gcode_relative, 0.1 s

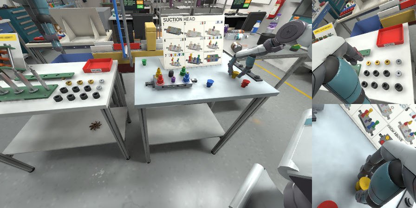R 422 -797 32, -1 -1 -100, 100 0 -1, 24, tips 22 33 154, 34 78 155, 9 78 155. L 768 -45 265, 0 0 -100, -100 0 0, 119, tips 22 14 152, 30 -130 154, 6 -130 154. Base. Camera 240 -51 379, 55 -44 -71, -62 -78 0

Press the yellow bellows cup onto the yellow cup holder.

T1 G91 G1 X0.0 Y0.0 Z0.0 A0.0 B0.0 C0.0 S3.1
T1 M100 (thumb) 1.0 9.6 -3.9
T1 M100 (index) 0.0 -4.5 -1.9
T1 M100 (middle) 0.0 -3.5 -1.9
